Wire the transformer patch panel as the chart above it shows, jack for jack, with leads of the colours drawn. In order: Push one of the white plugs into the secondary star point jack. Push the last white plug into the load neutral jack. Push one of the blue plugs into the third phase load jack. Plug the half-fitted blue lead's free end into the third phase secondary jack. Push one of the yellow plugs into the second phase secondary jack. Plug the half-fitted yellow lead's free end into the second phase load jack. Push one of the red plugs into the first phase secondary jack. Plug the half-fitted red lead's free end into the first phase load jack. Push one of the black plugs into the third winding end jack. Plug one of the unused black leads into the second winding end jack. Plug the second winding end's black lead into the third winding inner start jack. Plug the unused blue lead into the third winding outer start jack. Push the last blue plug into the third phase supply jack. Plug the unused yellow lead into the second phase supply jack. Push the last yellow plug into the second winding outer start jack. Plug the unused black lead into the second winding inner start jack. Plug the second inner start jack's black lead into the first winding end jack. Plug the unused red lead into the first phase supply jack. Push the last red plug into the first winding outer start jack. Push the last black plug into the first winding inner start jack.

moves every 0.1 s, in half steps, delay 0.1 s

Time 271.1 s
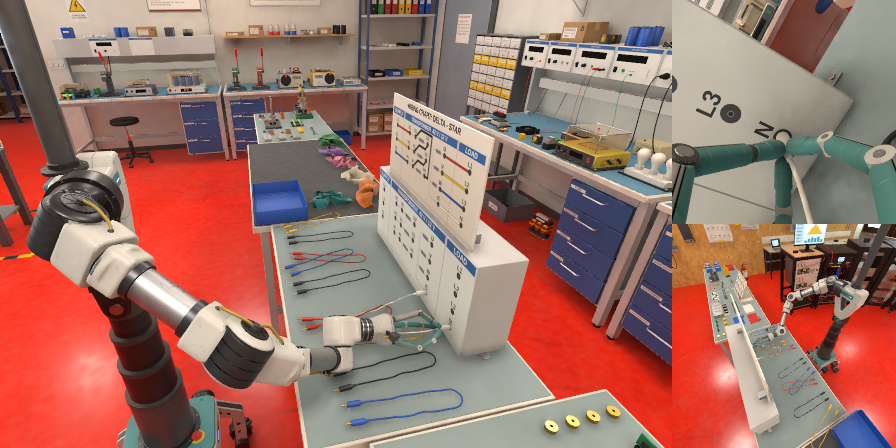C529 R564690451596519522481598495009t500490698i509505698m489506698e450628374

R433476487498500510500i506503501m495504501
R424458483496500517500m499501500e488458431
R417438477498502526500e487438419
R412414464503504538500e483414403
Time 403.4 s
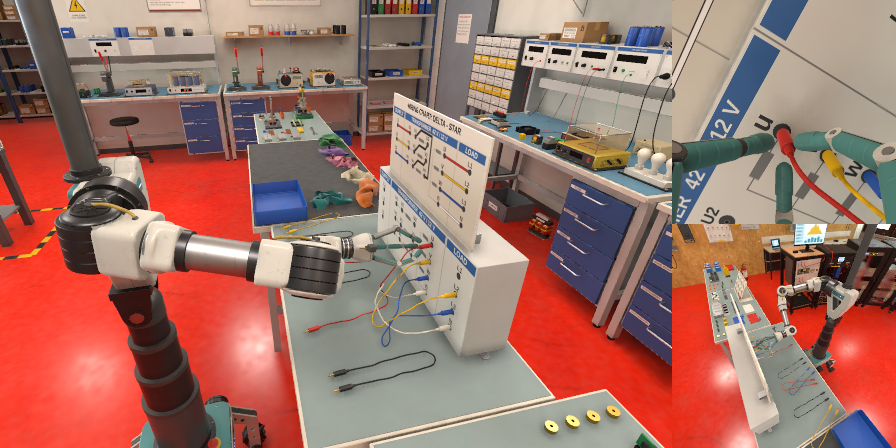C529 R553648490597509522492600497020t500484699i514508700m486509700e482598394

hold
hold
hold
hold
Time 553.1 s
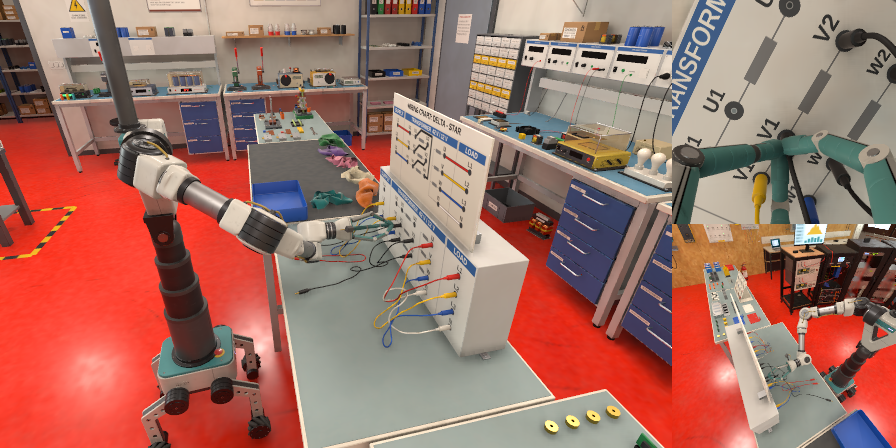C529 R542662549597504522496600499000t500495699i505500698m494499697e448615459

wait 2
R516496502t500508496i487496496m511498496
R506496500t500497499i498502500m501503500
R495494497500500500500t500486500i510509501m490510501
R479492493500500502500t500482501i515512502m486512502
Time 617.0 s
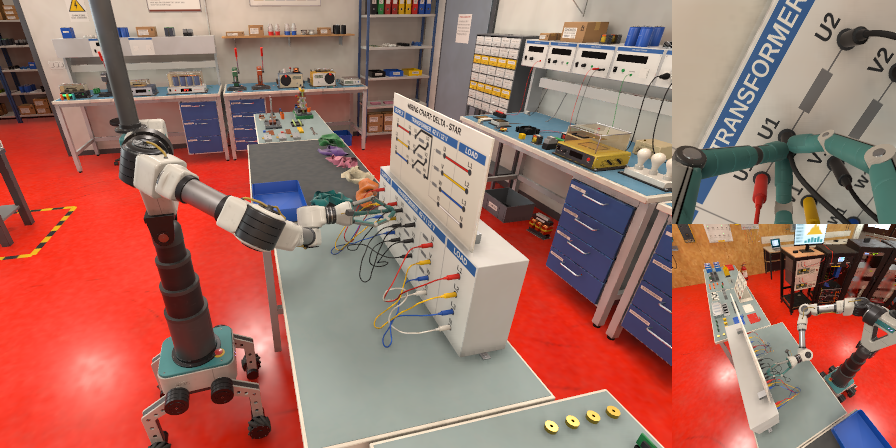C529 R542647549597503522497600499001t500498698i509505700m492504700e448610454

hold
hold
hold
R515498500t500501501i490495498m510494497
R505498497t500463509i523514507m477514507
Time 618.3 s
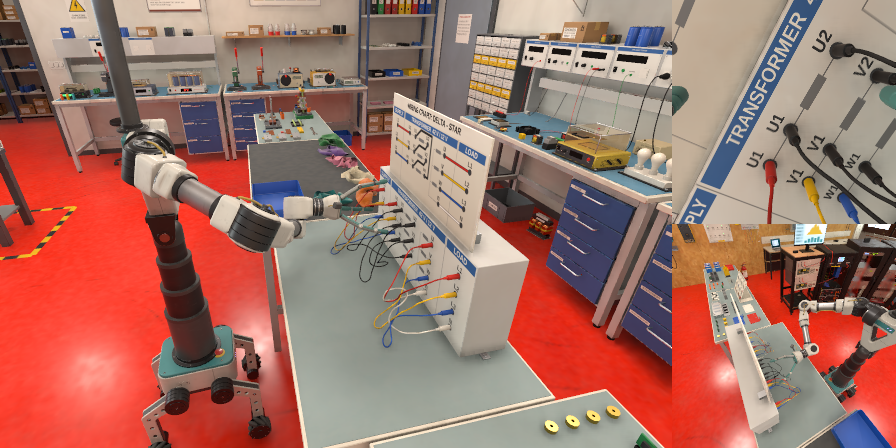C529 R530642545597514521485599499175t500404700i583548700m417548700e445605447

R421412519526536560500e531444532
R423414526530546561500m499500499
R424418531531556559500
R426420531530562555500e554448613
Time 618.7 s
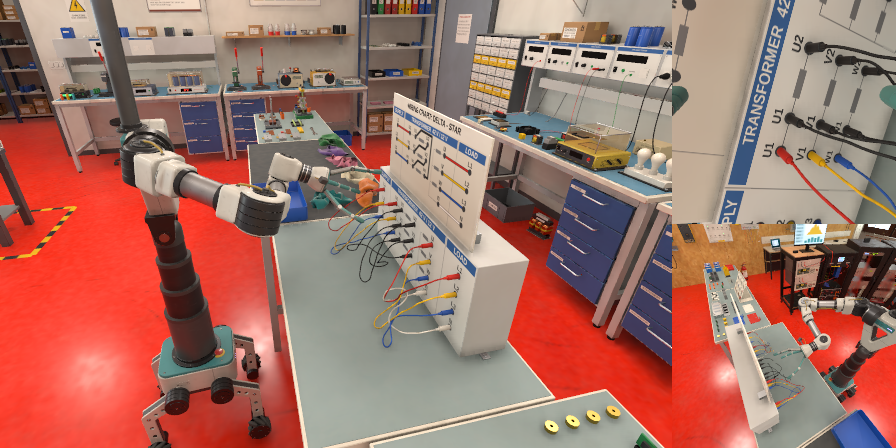C529 R517629547590543507457588520175t500404700i584548699m417548700e449597451

R430422534525570549500e553424627
R434424535522574545500e543390626
R435424535516578537500
R438426532511580532500e503312618
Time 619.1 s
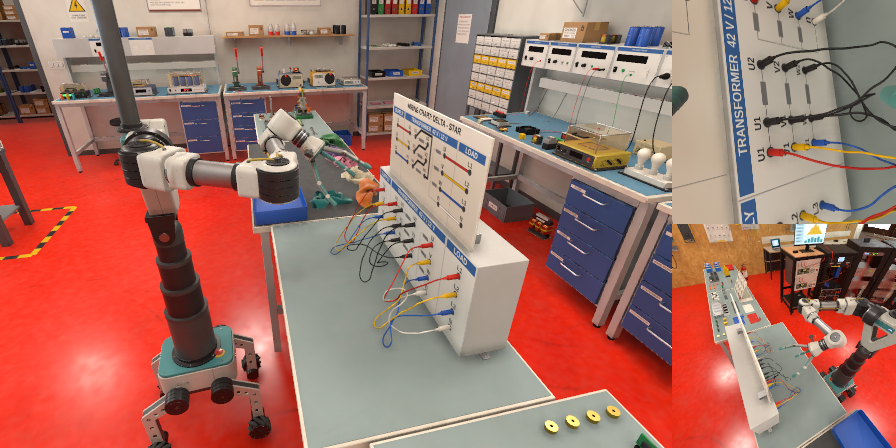C529 R506619550573566483448569551175t500404700i584548699m416548699e458586470

R439428530506582524500e479294618
R441430529502584517500e460306620
R444436527500580510500e450342617
R452444525496572507500e446376610
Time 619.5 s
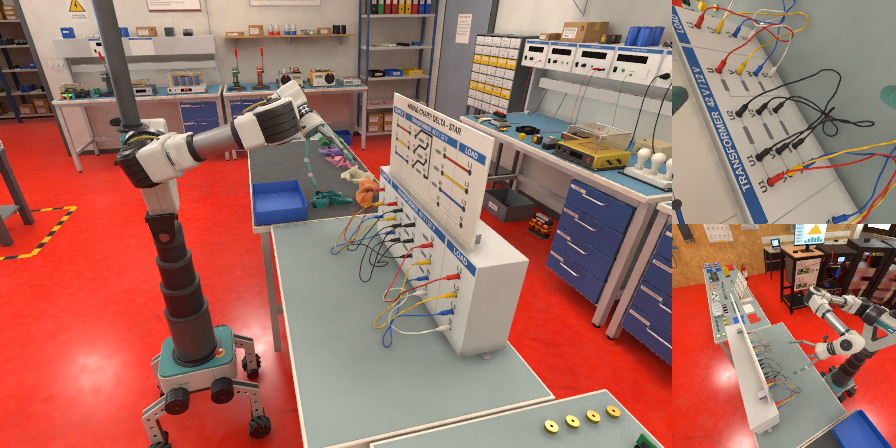C529 R495608554550575457469562572175t500404700i584548699m416548699e457555491

R462456519495556503500e451410589
R472468514496542501500e460438568
R482480508496524499500e475466541
R489490503498512500500e488484522
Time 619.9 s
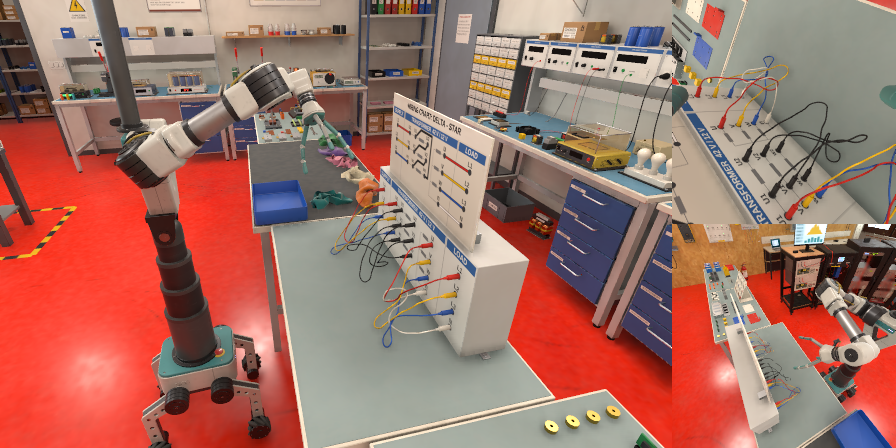C529 R488601556533574442492563577175t500404700i584548699m416548699e448537507

hold
hold
R498498501
hold
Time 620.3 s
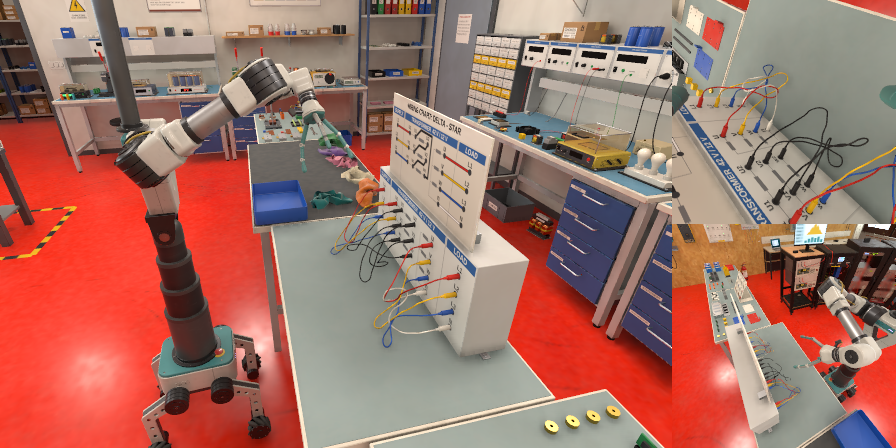C529 R487601556531574440495564577175t500404700i584548699m416548699e447535510

hold
hold
hold
hold
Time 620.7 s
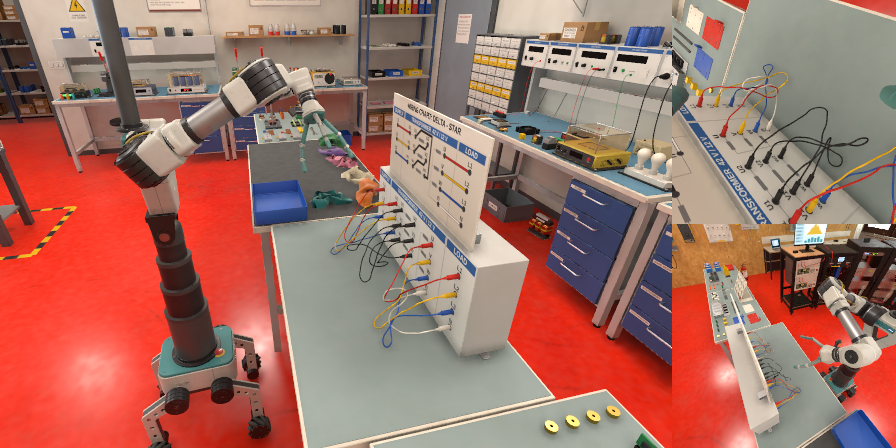C529 R487601556531574440494564577175t500404700i584548699m416548699e447535510

hold
hold
hold
hold
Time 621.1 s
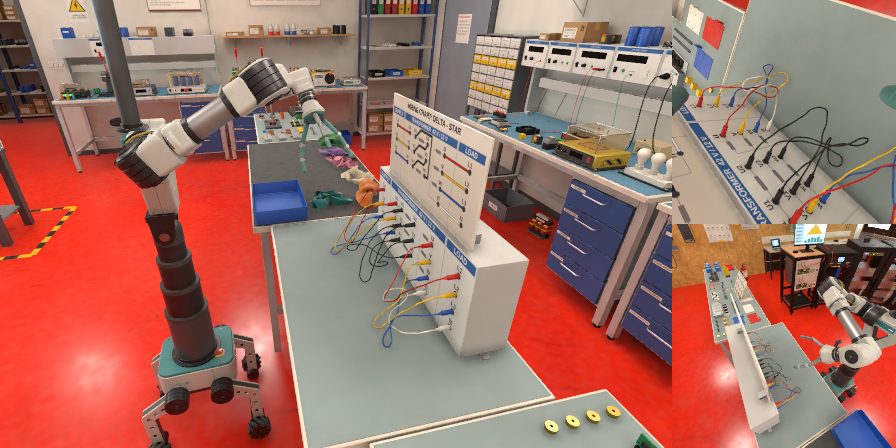C529 R487601556531574440494564577175t500404700i584548699m416548699e447535510

done
